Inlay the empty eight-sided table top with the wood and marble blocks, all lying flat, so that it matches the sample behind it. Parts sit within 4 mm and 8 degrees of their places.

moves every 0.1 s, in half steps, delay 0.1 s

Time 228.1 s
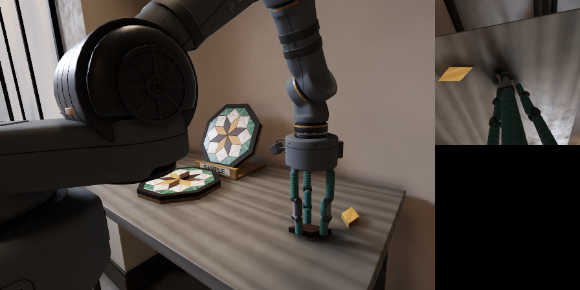C512 R546576371500600500481501402041e520454347

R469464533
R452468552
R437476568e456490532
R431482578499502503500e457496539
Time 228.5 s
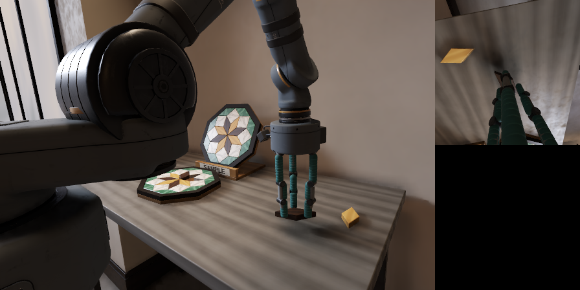C512 R537569381501600500481500402042e511450352

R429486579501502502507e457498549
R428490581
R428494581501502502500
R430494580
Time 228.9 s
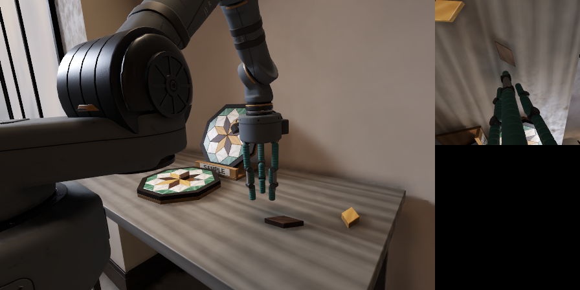C512 R521567399500600500479500402039e502450363

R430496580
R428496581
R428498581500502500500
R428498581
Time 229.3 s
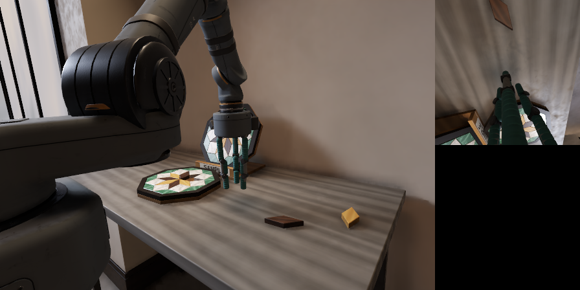C512 R506566417500600500478500402039e491453375

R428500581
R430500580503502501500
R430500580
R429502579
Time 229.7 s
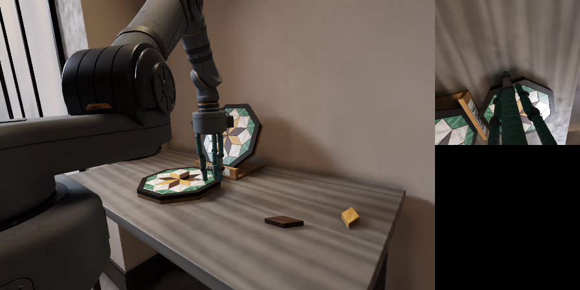C512 R490566434500600500477500403039e481458387

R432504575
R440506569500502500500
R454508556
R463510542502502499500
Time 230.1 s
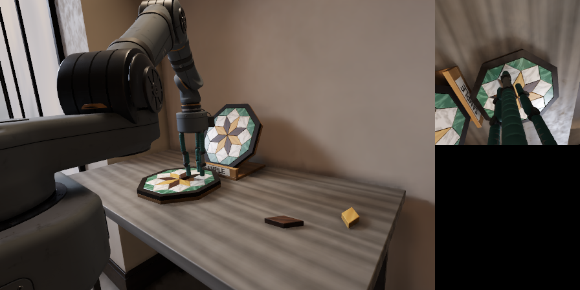C512 R477567449499600499476499403039e472465398

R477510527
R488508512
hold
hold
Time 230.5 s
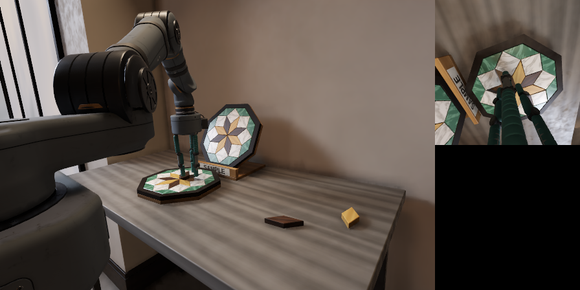C512 R473569453500600500476500403039e469468400

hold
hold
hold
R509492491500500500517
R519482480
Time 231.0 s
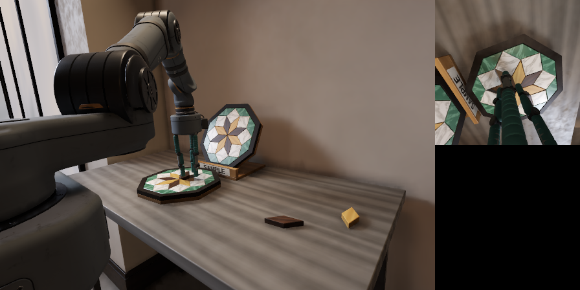C512 R474569452500600500476500403039e469467400

R535480461
R548484443
R560490431
R564492425
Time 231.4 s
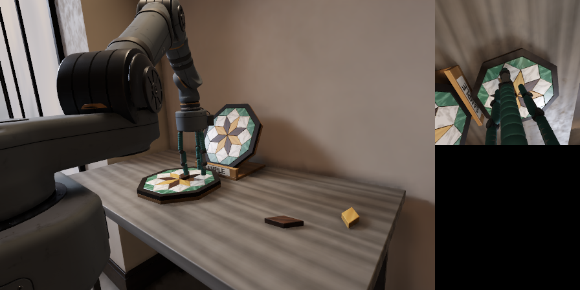C512 R482565443500600501476501403056e476459391

R565496422e548474443
R566498421498502501500
R566498421
R566498421
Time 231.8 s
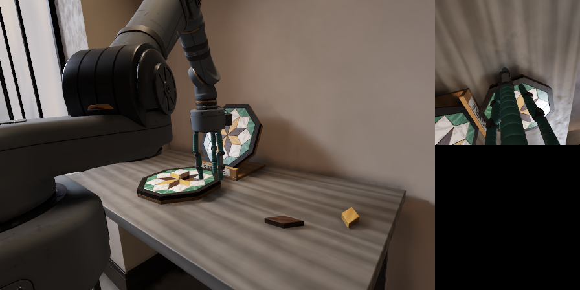C512 R497564426500600501475501403056e487453379

R565500422
R566502421
R567504423
R567504423
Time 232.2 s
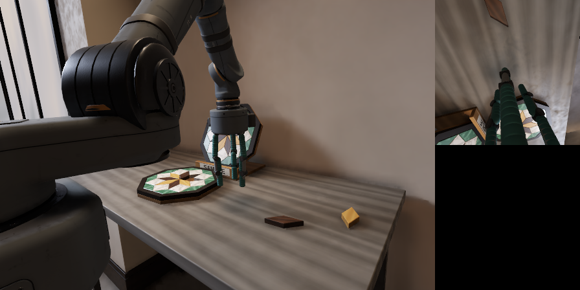C512 R511564409500600501475500403056e496449367

R567506423500502500500
R565508422
R561512428
R555514435
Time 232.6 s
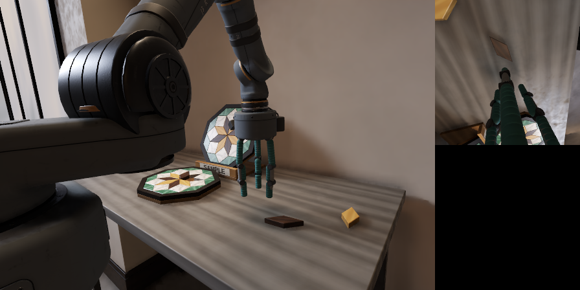C512 R525566392499600501474501403056e505448357

R544518448497502499500
R531522463
R517520481
R508514494
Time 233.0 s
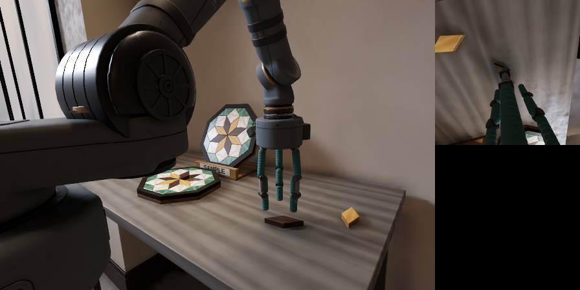C512 R534570382499600500473500404056e511450353

R502508499
hold
hold
hold
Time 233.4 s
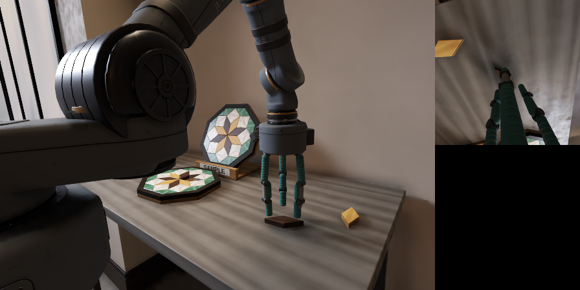C512 R535571381500600500473500404056e512451353

hold
R500512500
R502526499502498499500
R502528499
R501522497
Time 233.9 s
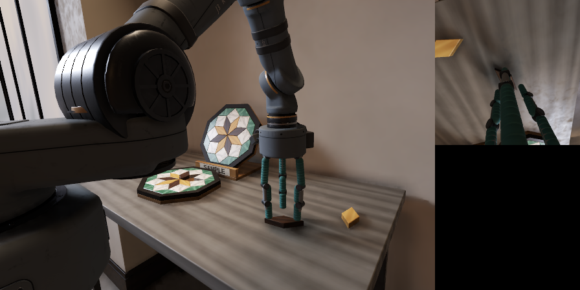C512 R535575381500600500474500403056e513453355

R500512500
hold
hold
hold
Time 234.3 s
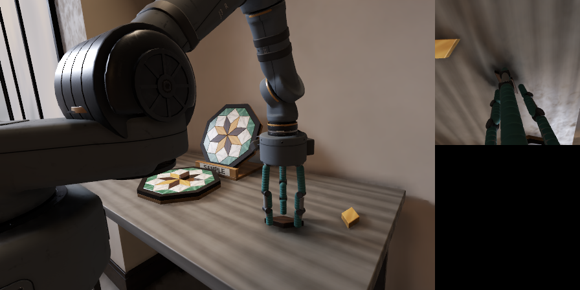C512 R535577381500600501474501403056e514454355

R500500500500500500483
R500502500
hold
hold
hold
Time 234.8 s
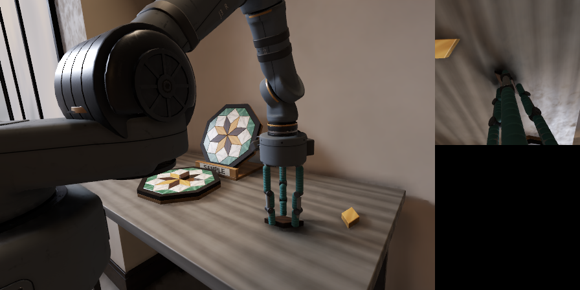C512 R535577381500600501474501403042e514454355

hold
R500500500500500500497
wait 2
R495484504
R488468512
R472464529
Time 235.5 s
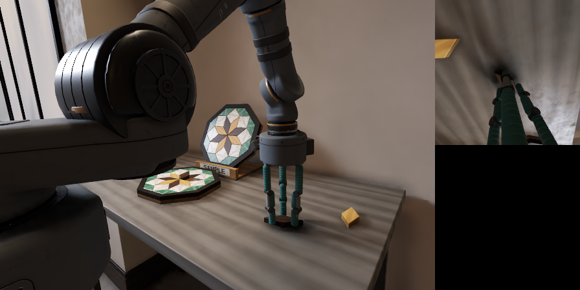C512 R534575382500600501474501403041e512452355

R457468549
R444474567
R435480576
R432486580
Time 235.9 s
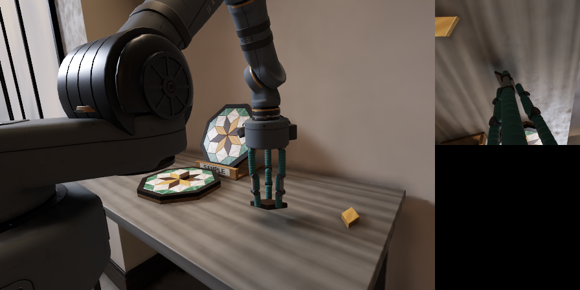C512 R524569393500600501474501403041e502449362

R433490577e457510545
R434492579
R434494579
R432496580
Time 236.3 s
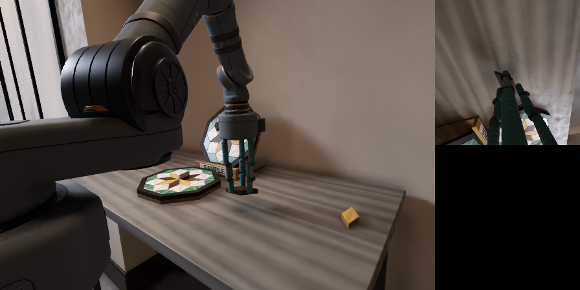C512 R509566411500600500474500403041e493452373

R432498580500498500500
R432498580
R434498579
R434500579
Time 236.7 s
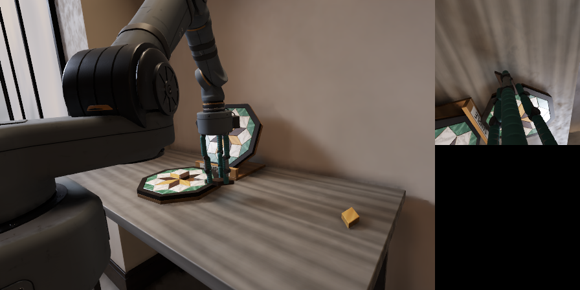C512 R494566428500600499475500403041e482456385

R433502577
R435504573
R444506567
R455508555
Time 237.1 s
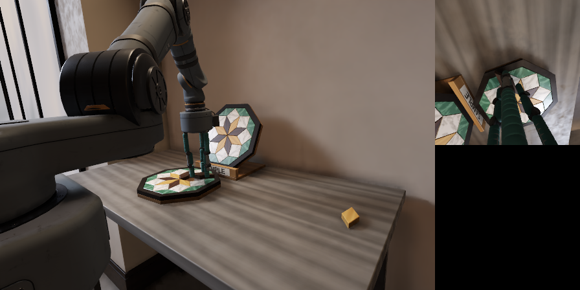C512 R480566445500600499475499403041e473463396

R466510541
R478510524501500502500
R490508511
R498506505
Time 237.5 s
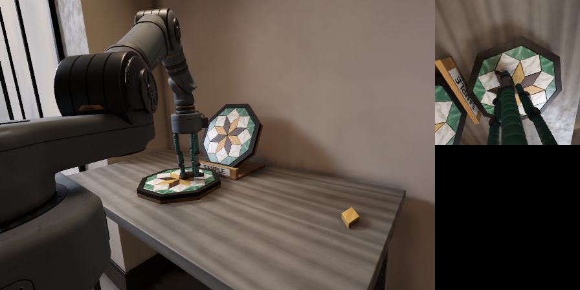C512 R473569452500600499475499403041e469468400

hold
R500500500
hold
hold
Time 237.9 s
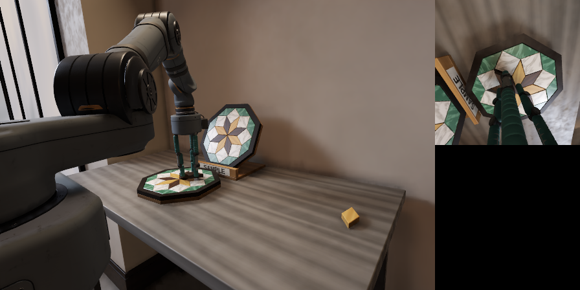C512 R473569453500600500475499403041e469468400

hold
R500504500
R500508500
R500512500
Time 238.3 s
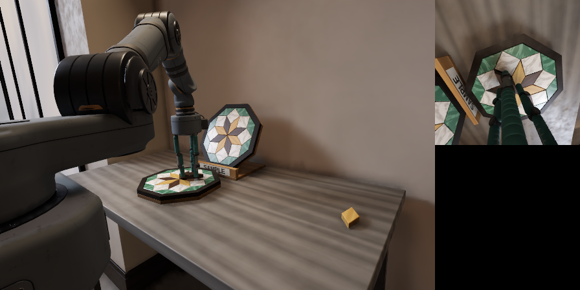C512 R473570453500600500475499403041e469469401

R500512500
R500510500
R502508499
R502508499
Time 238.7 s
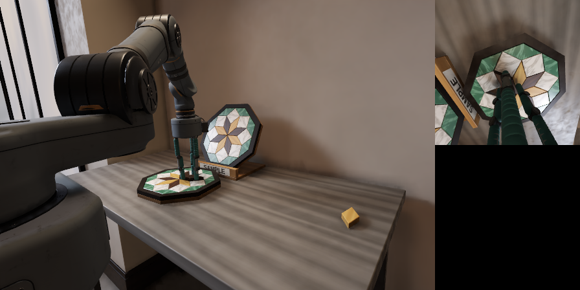C512 R474572452500600500475499403041e469470401

R502508499
hold
hold
hold
R501500502500500500509
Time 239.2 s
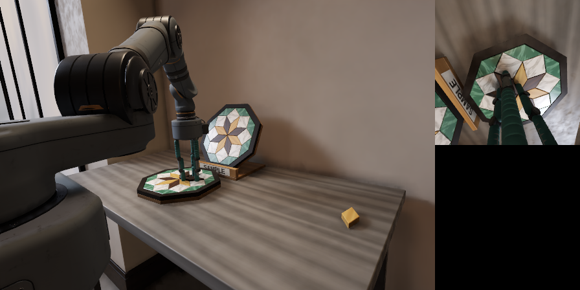C512 R474573452500600500475499403041e469470401

hold
R500500500
hold
hold
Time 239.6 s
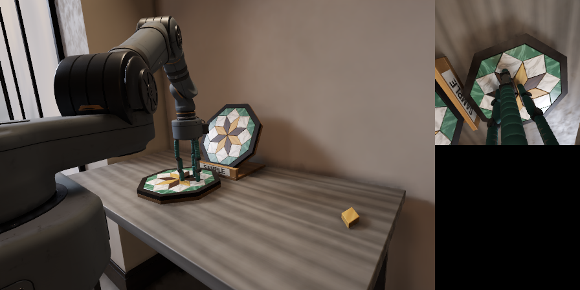C512 R474573452500600500475499403051e469470401

hold
R510488493500500500506
R523478484
R543476470500496500500
R561482457500494500500
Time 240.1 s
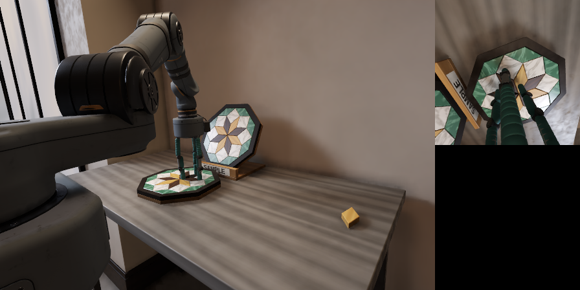C512 R477570450500600500475500403057e473466398

R579488447500494500500
R585490441
R588492438498496501500
R589494440497494499500
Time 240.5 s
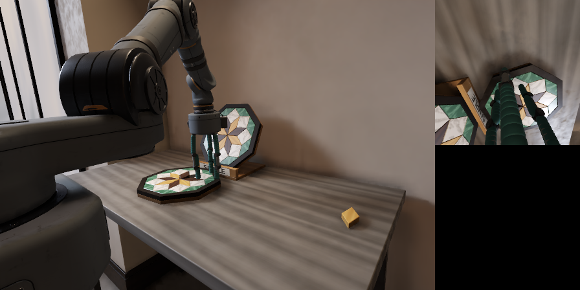C512 R494567438500600500479500402056e484461389

R589498440499494498500
R589498440500496500500e559494452
R589498437500496500500
R590498439500494500500
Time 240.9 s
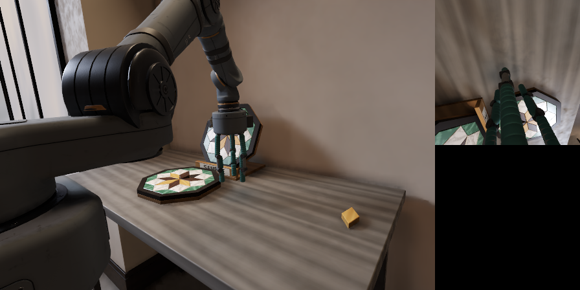C512 R514567425500600500483500401056e497459379

R589500440500494500500
R587500440497496499500
R589500440497496499500
R589500440500494500500
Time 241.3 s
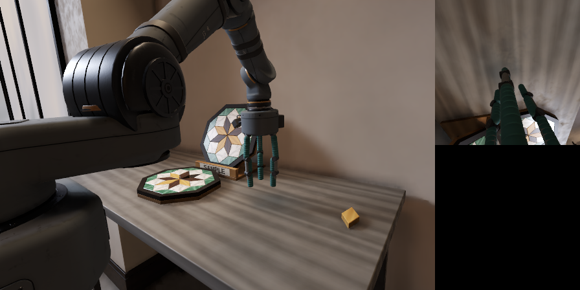C512 R533566412500600500487500401056e508459370

R589502440
R588504438499496498500
R589504440499494498500
R587504440499494498500
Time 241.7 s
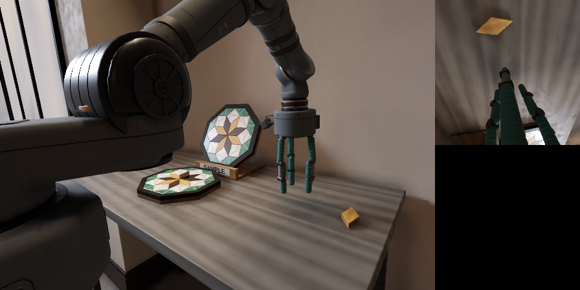C512 R552567398500600500492500400056e520462361

R581508443500496500500
R575510448500496500500
R560512460499494498500
R545514469501494497500
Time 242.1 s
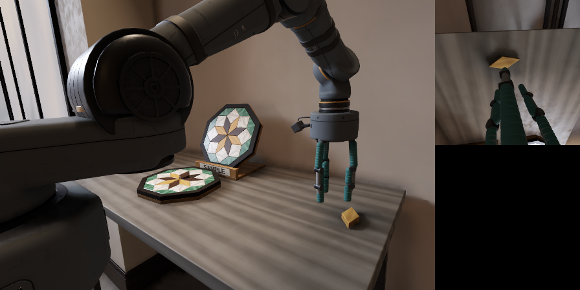C512 R570569387499600500495500400057e529467355

R527514482
R514510491
R504506498
R500502500
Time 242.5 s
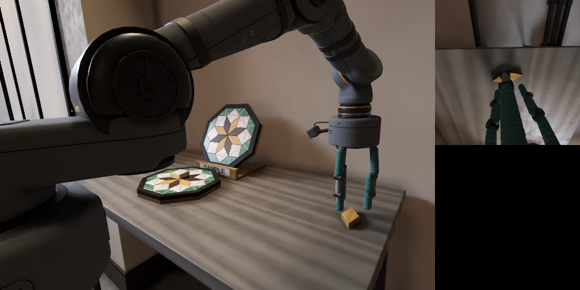C512 R575571383500600501498501400056e531470353

hold
hold
hold
R498514501498502501500
R497526499498504501500
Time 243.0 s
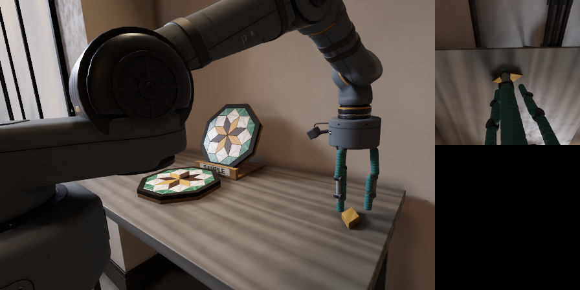C512 R575572383500600500497500400057e532470354

R498528501
R500522500
R500512500
hold
